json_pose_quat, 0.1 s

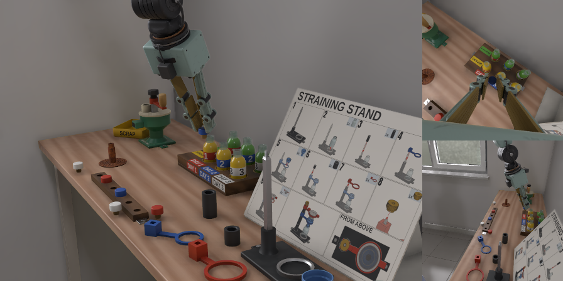R 856 470 156, 37 21 -91, 50 -87 0, 25. Base. Camera 230 -920 554, 40 87 -28, 90 -43 -5
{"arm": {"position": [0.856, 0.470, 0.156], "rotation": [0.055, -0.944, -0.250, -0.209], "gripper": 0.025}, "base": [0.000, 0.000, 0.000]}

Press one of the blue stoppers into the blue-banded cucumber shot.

{"arm": {"position": [0.908, 0.463, 0.166], "rotation": [0.054, -0.946, -0.233, -0.218], "gripper": 0.000}}
